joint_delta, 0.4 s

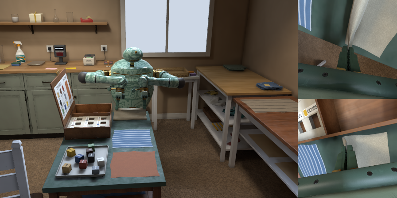R joints 124 31 -98 121 -140 118 -38, 520 -133 89, 36 -21 -91, -93 0 -37, 3. L joints 111 29 -83 119 113 -118 38, 529 79 89, 37 0 -93, -93 0 -37, 3. Torso joints 144. Base. Camera 2429 -72 834, -94 9 -33, 9 100 1

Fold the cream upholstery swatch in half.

R504478447631414524655502 L496499445636424477650501 T499 B500500500
